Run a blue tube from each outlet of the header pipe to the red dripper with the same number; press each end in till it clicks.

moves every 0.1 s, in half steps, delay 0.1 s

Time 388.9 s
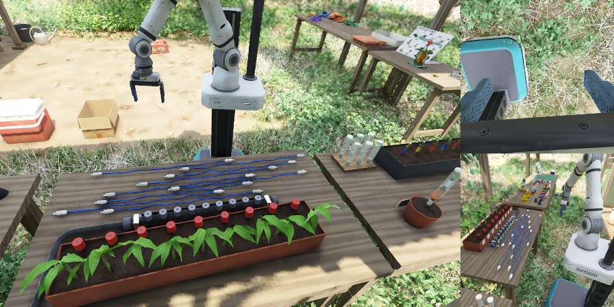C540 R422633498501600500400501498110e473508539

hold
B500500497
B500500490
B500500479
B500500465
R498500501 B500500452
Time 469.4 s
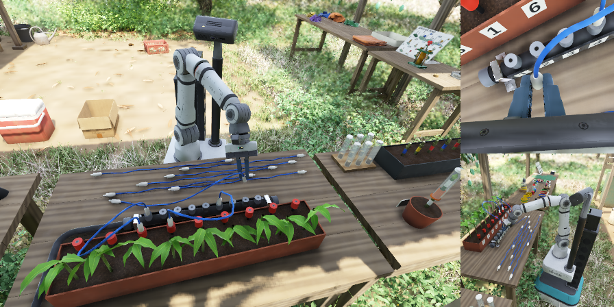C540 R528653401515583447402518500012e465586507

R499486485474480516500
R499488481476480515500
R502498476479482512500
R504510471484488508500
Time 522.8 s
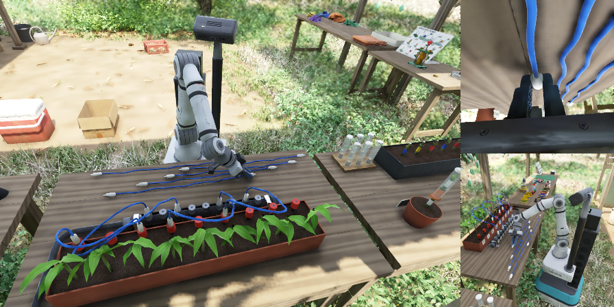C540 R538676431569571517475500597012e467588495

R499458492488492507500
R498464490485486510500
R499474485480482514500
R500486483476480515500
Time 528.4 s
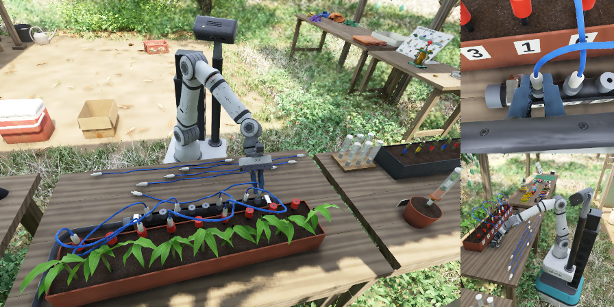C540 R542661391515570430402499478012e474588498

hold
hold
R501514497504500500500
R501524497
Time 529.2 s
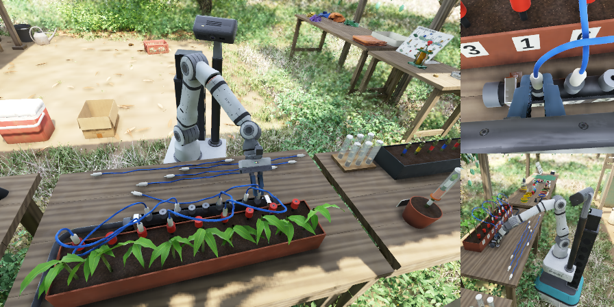C540 R542663391516570431402500478012e475588497

hold
R500538496
R500530496505500502500
R501518497
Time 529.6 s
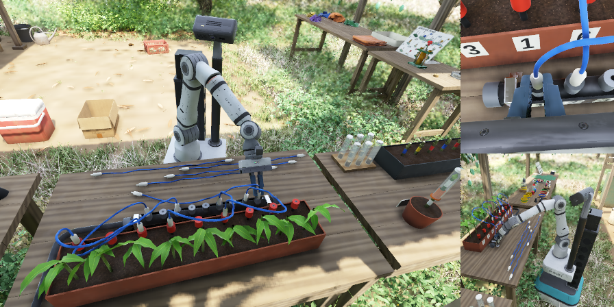C540 R542663391516570431403500478012e475589497

R500506500503500501500
R500498500500500500500
R500494500
hold
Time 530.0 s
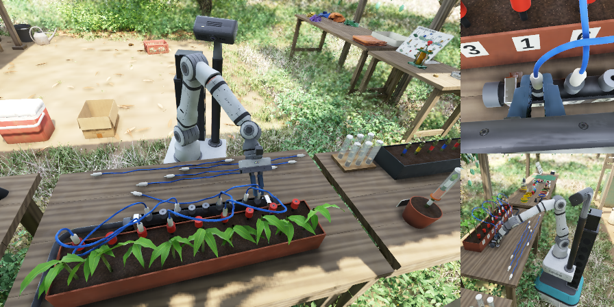C540 R542663391515571431403500478012e474589497

hold
R501494502498500501516
hold
hold
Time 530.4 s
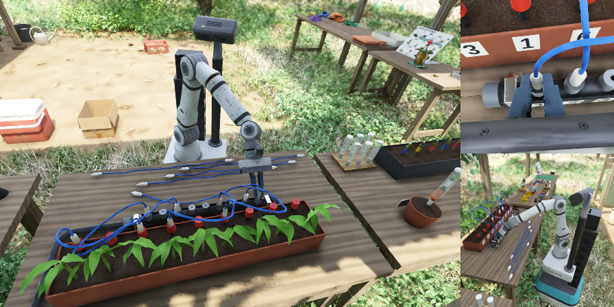C540 R542663391515571431402499478015e474588497

hold
R498502501
hold
hold
R500502500
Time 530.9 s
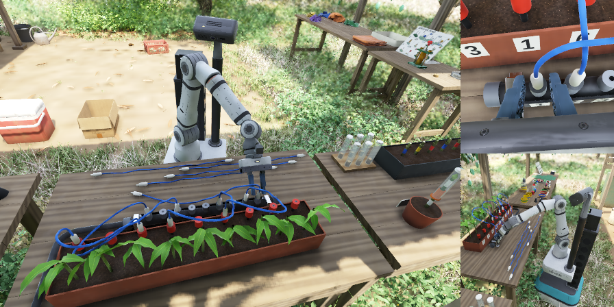C540 R542663391515570430403499478028e474588498

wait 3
R498494507
R497486516
R492476531503498503500
R489470545507496506500
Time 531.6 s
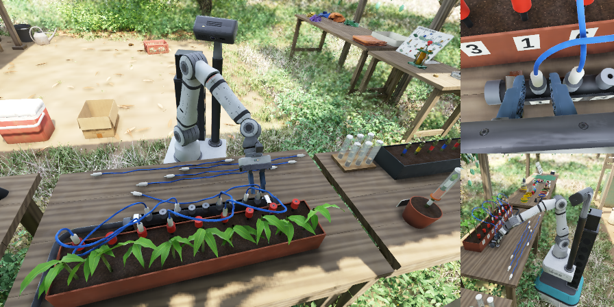C540 R541661394515570431403499478028e472587500

R485466563510492511500
R482468573516488515500
R476472573520486520500
R467476566524484523500
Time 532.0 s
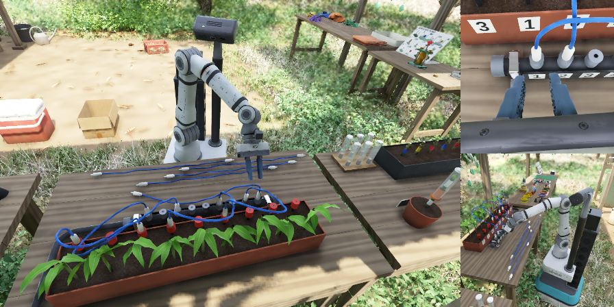C540 R538654407513578439405492470028e465586509

R454482549524482523500
R441486530524482523500
R425492511524482525500
R416496497524482525500
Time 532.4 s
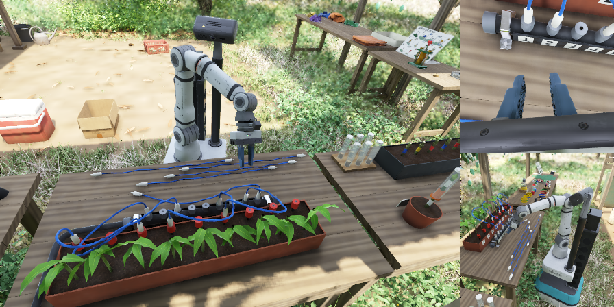C540 R527650417506589454412483456028e461585512

R411496490524484525500
R410496488524484525500
R410496488524482523500
R408496487522482524500
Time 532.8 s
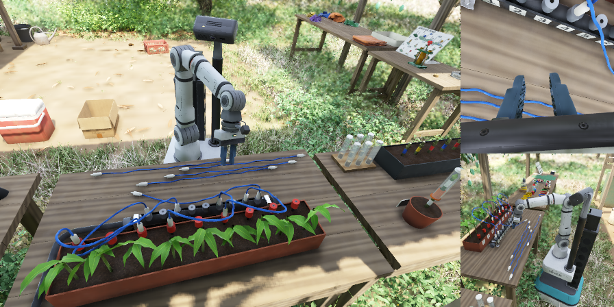C540 R508649415494595471423477441028e461585511

R408496487522484526500
R410500486522484526495
R411506484522482526500
R411510484522482526500
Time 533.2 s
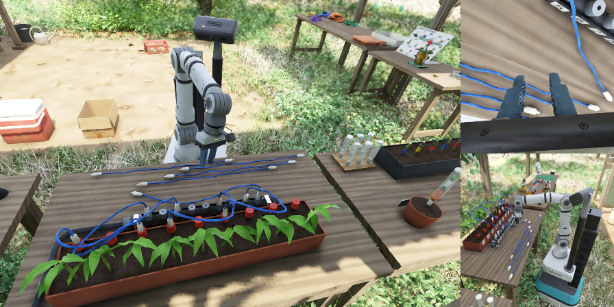C540 R490648412482597484434476429028e462586507

R412516481522484526500
R413522479522484526500
R415524478522482526500
R415524478522482526500
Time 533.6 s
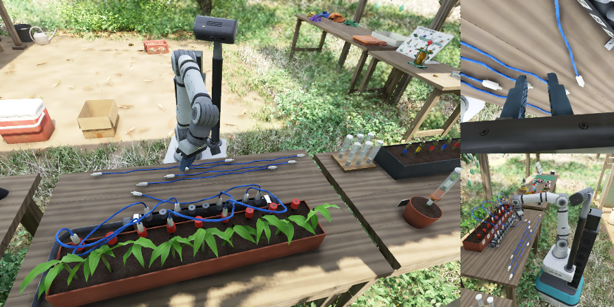C540 R469652408464593498450479416023e463587497

R415522478522482524500
R415522478522484524500
R417522477522484526500
R421526478522482524500
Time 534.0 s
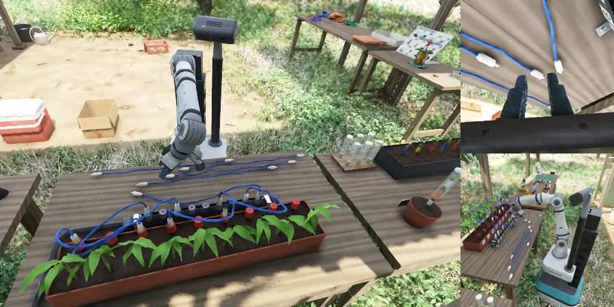C540 R450657404448585508465487407023e463589488

R435534481520484520500
R451540488518486519500
R471544491513488517500
R486542497509492512500
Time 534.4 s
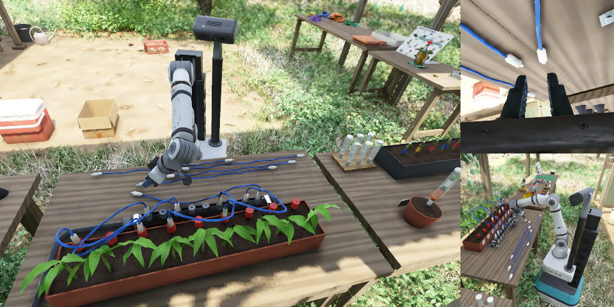C540 R437665400435575513477497403023e463592480

R496532500507496506500
R497522499504498505500
R500512500
hold
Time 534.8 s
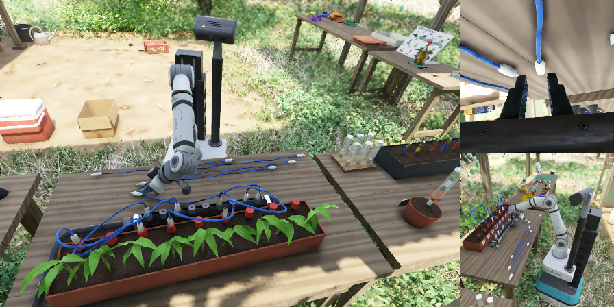C540 R436672400431571514480500402023e464593477

hold
hold
R490504502501498502500
R477510502502498506500
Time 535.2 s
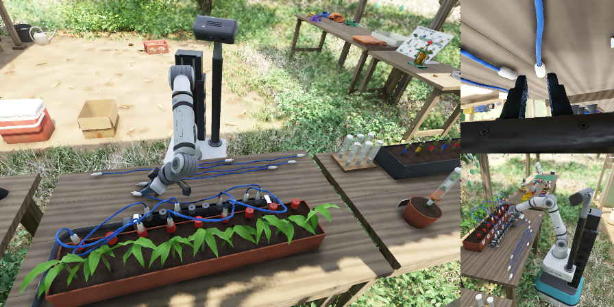C540 R436672400430570514480500402023e464593477

R467516502501498508500
R465522502501496508500
R474522503
R485520501
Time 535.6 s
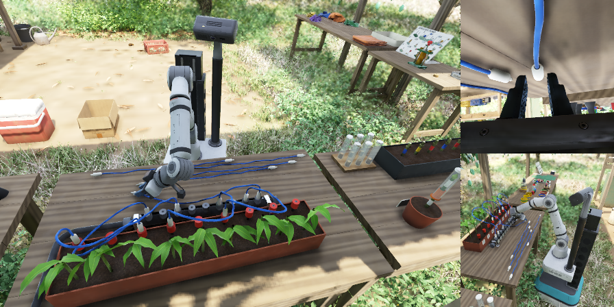C540 R429676400426566513483500402023e463594476

R492516501
R496512501
R498506501
hold
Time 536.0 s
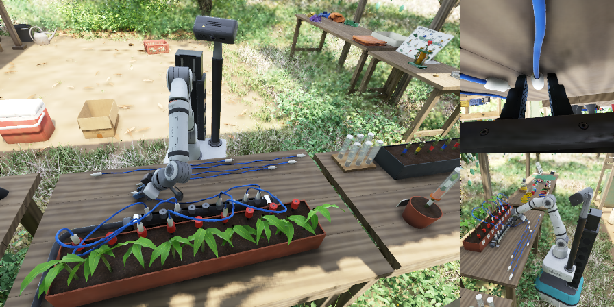C540 R428679401426566513483500402023e462594474

R500504500500500500477
hold
hold
hold
hold
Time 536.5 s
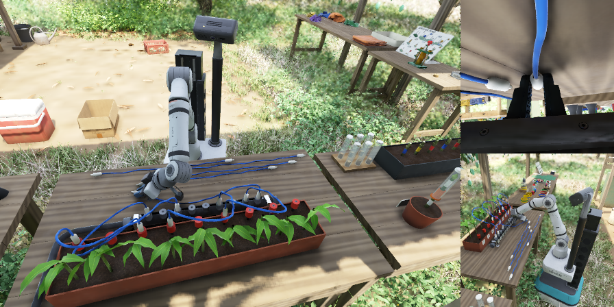C540 R428679401426566514482500402013e462594474

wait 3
R499494496
R499484496
R506468500497500499500
R515454501497502497500
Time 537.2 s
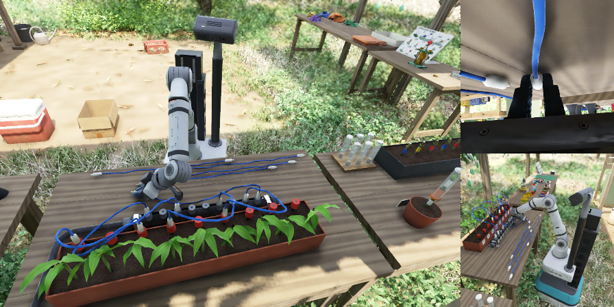C540 R428677400426566513483500402012e462594476

R527440498495504491500
R537432497493506488500
R554428495489506483500
R566426495488508479500
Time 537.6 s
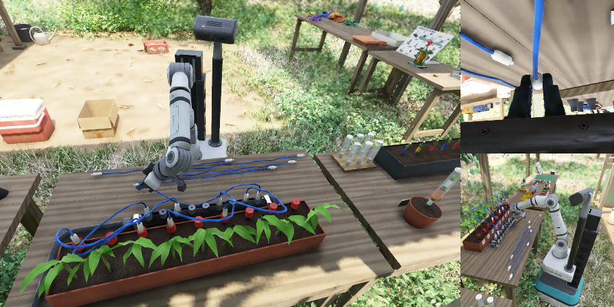C540 R433665400430571512480497402012e463592480

R574424494487510477500
R576426493487510475500
R578426492485510476500
R578426492485510476500
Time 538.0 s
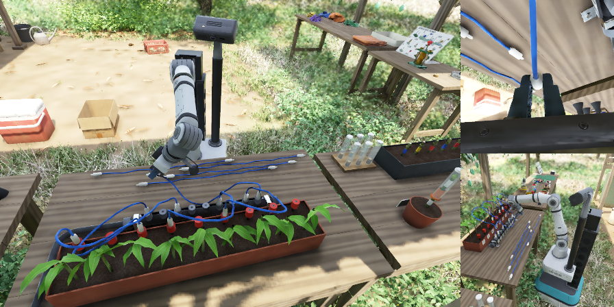C540 R451647398446584508472491405012e464590485

R580426492484508474500
R578426492484508474500
R580424492484510474500
R581428489484510474500
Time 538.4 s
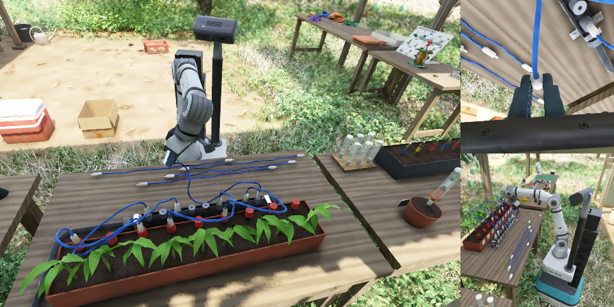C540 R466633397461592501464486408012e466590486

R582432487484510474500
R586438483484510474500
R592448479484508474500
R595456475483508472500
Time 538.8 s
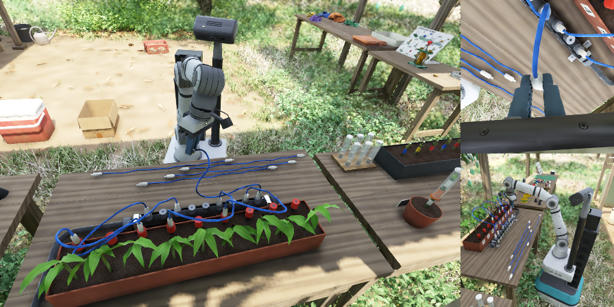C540 R487616393481598491453483413012e471593480

R598464472483510472500
R602472471485512471500
R603478473485510471500
R601480473483510472500
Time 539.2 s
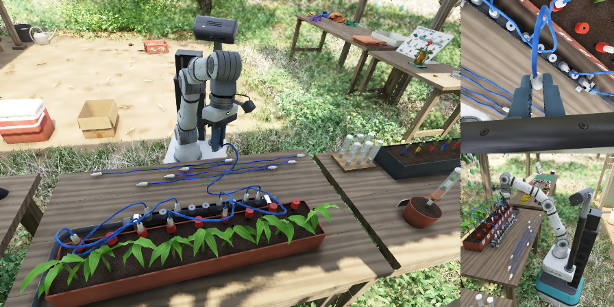C540 R506609388497598482444483419012e475596475

R600482476483510472500
R599486474483510472500
R593488474483510472500
R585492471483510472500
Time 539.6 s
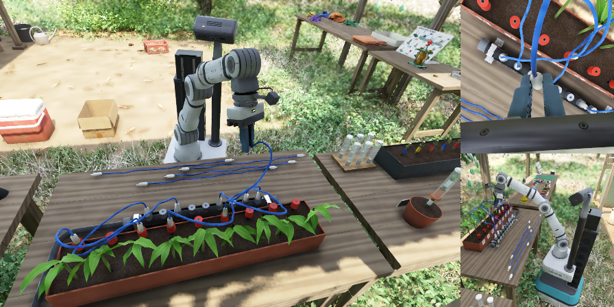C540 R530605382517593468434487426012e483599471

R575500466483510472500
R563514462481510473500
R541540468482510475500
R522566479485508476500
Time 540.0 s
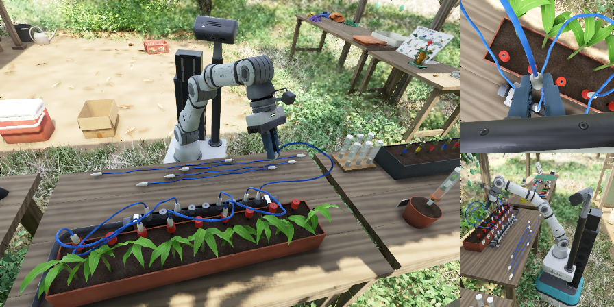C540 R546607374532583455426492433012e483597475

R508584486485506478500
R500592489489506481500
R498588490491506486500
R502580489495504491500
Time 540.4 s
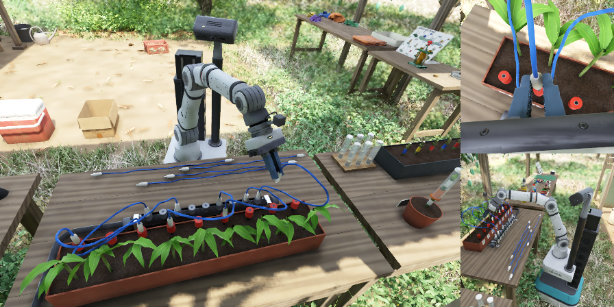C540 R548625371542573446422498438012e476592484

R505564490496502495500
R505548492
R504532494
R503520497
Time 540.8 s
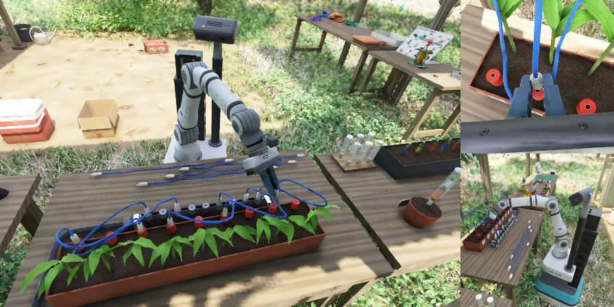C540 R549638369543570443421499439012e477593483

hold
R500502500
hold
hold
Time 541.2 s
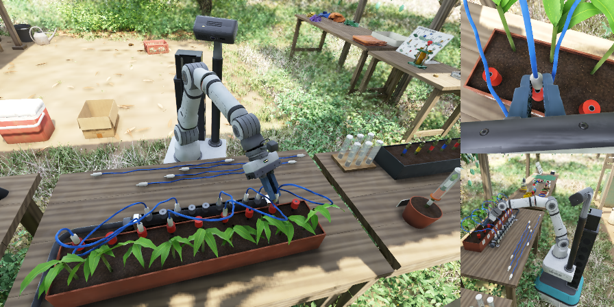C540 R550639369543570443421499439012e477593483

hold
hold
hold
R501504502
R501510502
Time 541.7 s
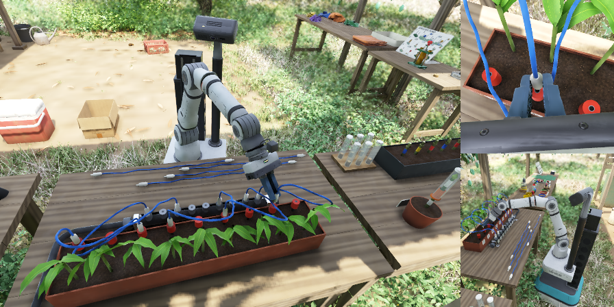C540 R550640369543570443421499439012e477593483

R501516502
R501518504
R501516502
R500512500
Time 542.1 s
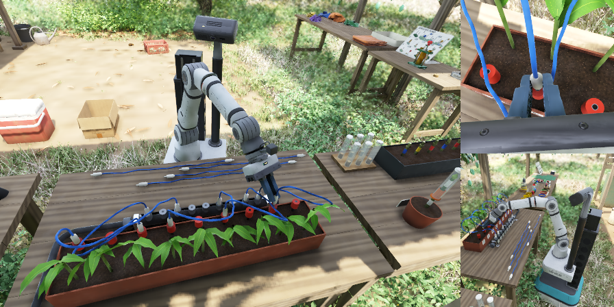C540 R550643369543570443421499439012e477593483

R500510500
R500506500
R500506500
R500506500503500501500
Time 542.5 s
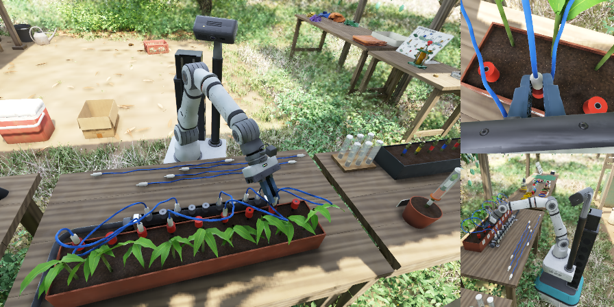C540 R550644369543570443421499439012e477593483

hold
hold
R499516498
R501526497503500503500
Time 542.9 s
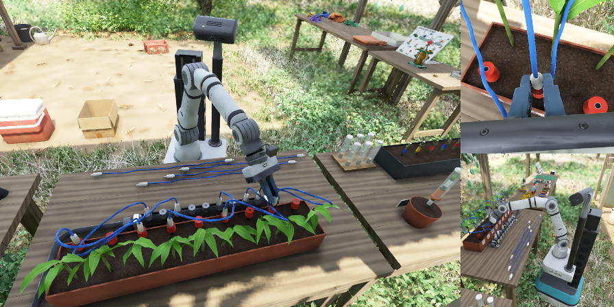C540 R550644369543570443421499439012e477593483

R503538497506500504500
R502546495
R502548495
R504546494508500505500
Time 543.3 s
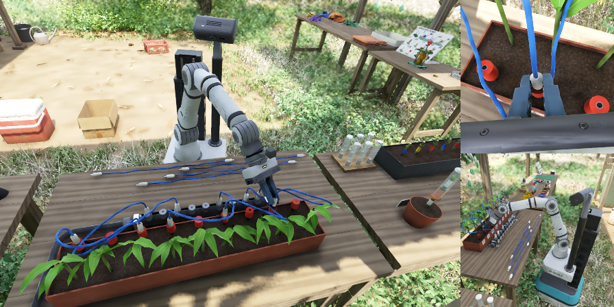C540 R550646370543569443421499439012e477593483

hold
hold
R502530495506500504500
R501518497505500502500
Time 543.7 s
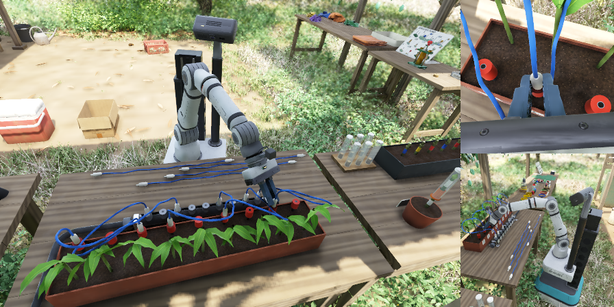C540 R550647369543570443421499439012e478593482

R499508498503500501500
R498498501
R498496501500500500500
hold
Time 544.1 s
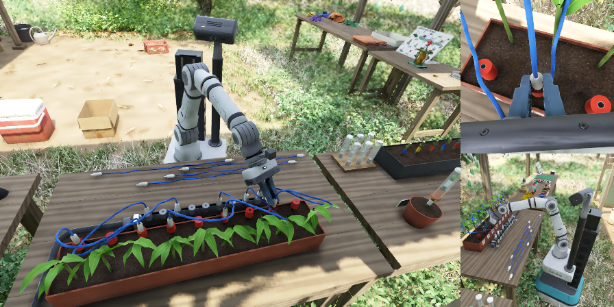C540 R550647369543570443421499439012e477593483

hold
R498496501500500500516
hold
hold
